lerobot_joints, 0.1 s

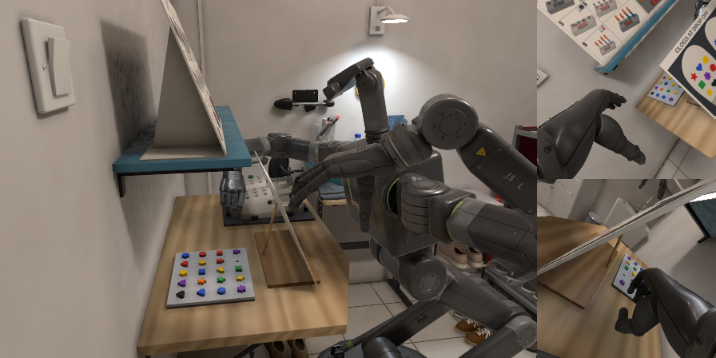R joints 101 64 -81 115 122 -55 -46, 452 -145 76, 8 22 -97, 4 97 23, 17, tips 17 24 107, 17 69 108, 6 44 74, -10 40 66, -21 39 60. L joints 96 104 -34 120 122 -76 -2, 354 363 279, 24 -13 -96, -83 48 -28, 96, tips 15 12 123, 21 -106 124, 4 -106 125, -13 -107 122, -28 -104 102. Torso joints 132. Base. Camera 569 913 514, -19 -94 -29, -98 20 -1
{"right_j1.pos": 101.0, "right_j2.pos": 64.4, "right_j3.pos": -80.7, "right_j4.pos": 114.7, "right_j5.pos": 122.2, "right_j6.pos": -55.3, "right_j7.pos": -46.5, "right_grip.pos": 18, "right_thumb_x.pos": 17.5, "right_thumb_y.pos": 24.5, "right_thumb_z.pos": 107.0, "right_index_x.pos": 17.1, "right_index_y.pos": 69.0, "right_index_z.pos": 107.8, "right_middle_x.pos": 6.0, "right_middle_y.pos": 43.7, "right_middle_z.pos": 74.2, "right_ring_x.pos": -9.7, "right_ring_y.pos": 40.2, "right_ring_z.pos": 66.2, "right_little_x.pos": -21.3, "right_little_y.pos": 39.1, "right_little_z.pos": 59.7, "left_j1.pos": 96.4, "left_j2.pos": 103.7, "left_j3.pos": -34.4, "left_j4.pos": 119.7, "left_j5.pos": 122.0, "left_j6.pos": -75.9, "left_j7.pos": -1.7, "left_grip.pos": 100, "left_thumb_x.pos": 15.0, "left_thumb_y.pos": 12.0, "left_thumb_z.pos": 123.1, "left_index_x.pos": 21.1, "left_index_y.pos": -105.7, "left_index_z.pos": 124.2, "left_middle_x.pos": 4.0, "left_middle_y.pos": -106.2, "left_middle_z.pos": 125.3, "left_ring_x.pos": -12.6, "left_ring_y.pos": -106.9, "left_ring_z.pos": 121.5, "left_little_x.pos": -28.2, "left_little_y.pos": -104.4, "left_little_z.pos": 102.2, "t1.pos": 132.0, "forward.pos": 0.0, "left.pos": 0.0, "turn_left.pos": 0.0}

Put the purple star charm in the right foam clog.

{"right_j1.pos": 100.4, "right_j2.pos": 54.9, "right_j3.pos": -81.1, "right_j4.pos": 106.9, "right_j5.pos": 124.7, "right_j6.pos": -61.3, "right_j7.pos": -53.4, "right_grip.pos": 18, "right_thumb_x.pos": 17.4, "right_thumb_y.pos": 24.5, "right_thumb_z.pos": 107.2, "right_index_x.pos": 17.1, "right_index_y.pos": 68.2, "right_index_z.pos": 108.1, "right_middle_x.pos": 6.0, "right_middle_y.pos": 43.7, "right_middle_z.pos": 74.3, "right_ring_x.pos": -9.7, "right_ring_y.pos": 40.4, "right_ring_z.pos": 65.7, "right_little_x.pos": -21.1, "right_little_y.pos": 39.1, "right_little_z.pos": 59.8, "left_j1.pos": 96.4, "left_j2.pos": 103.7, "left_j3.pos": -34.4, "left_j4.pos": 119.7, "left_j5.pos": 122.1, "left_j6.pos": -75.9, "left_j7.pos": -1.7, "left_grip.pos": 100, "left_thumb_x.pos": 15.0, "left_thumb_y.pos": 12.0, "left_thumb_z.pos": 123.1, "left_index_x.pos": 21.1, "left_index_y.pos": -105.7, "left_index_z.pos": 124.2, "left_middle_x.pos": 4.0, "left_middle_y.pos": -106.2, "left_middle_z.pos": 125.3, "left_ring_x.pos": -12.6, "left_ring_y.pos": -106.9, "left_ring_z.pos": 121.5, "left_little_x.pos": -28.2, "left_little_y.pos": -104.4, "left_little_z.pos": 102.2, "t1.pos": 131.6, "forward.pos": 0.1, "left.pos": 0.1, "turn_left.pos": 0.0}
